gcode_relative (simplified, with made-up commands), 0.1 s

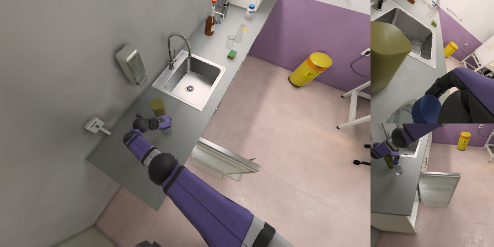R 502 -252 1072, 1 0 -100, -35 -94 0, 42, tips 9 15 122, 27 71 123, 11 74 124, -8 29 64, -17 31 57. Base. Camera 229 -50 1852, 19 -33 -92, -86 -50 0

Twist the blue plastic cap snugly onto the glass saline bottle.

G91 G1 X0.2 Y1.4 Z-0.1 A0.0 B0.0 C0.0 S46.2
M100 (thumb) -0.2 -1.7 -0.3
M100 (index) 0.2 2.0 0.1
M100 (middle) -0.1 2.0 -0.3
